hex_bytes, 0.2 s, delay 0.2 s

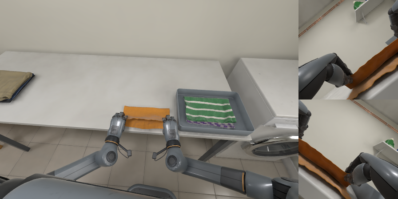R 86 624 348, -4 60 80, -3 -80 60, 0, tips 16 43 123, 24 53 126, 6 52 125, -13 47 121. L -133 620 364, 10 60 79, -10 80 -59, 0, tips 15 -39 125, 24 -50 125, 6 -50 125, -13 -48 121. Base. Head 9 52. Camera 1466, 0 78 62, 100 0 0

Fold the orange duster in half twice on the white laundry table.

8077BF7E17817FC7FBFFF8008008008008008008008008008008008007FD83A7EB8858037F3FFF800800800800800800800800800800800800800800800800800
